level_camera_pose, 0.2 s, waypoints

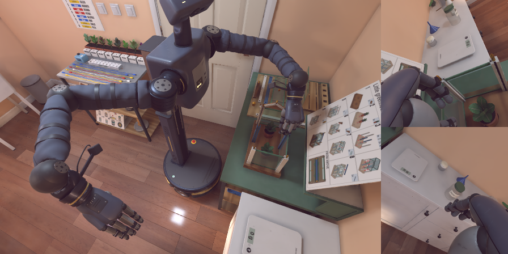R -243 555 126, 0 100 0, 89 0 -46, 96, tips 15 -12 123, 21 106 124, 4 106 125, -13 107 122, -28 104 102. L 364 683 497, -9 99 -8, 11 9 99, 20, tips 15 -29 124, 23 -64 126, 7 -64 125, -10 -40 66, -21 -39 59. Base. Camera 913, -6 79 61, 100 8 0
R439639282500600500589500454096t500500500i500500500m500500500r500500500l500500500 L591671374491599492511509599020t500500500i500500500m500500500r500500500l500500500 B500500500

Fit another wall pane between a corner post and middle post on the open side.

Li500499500m500501500r500499499 B500500559
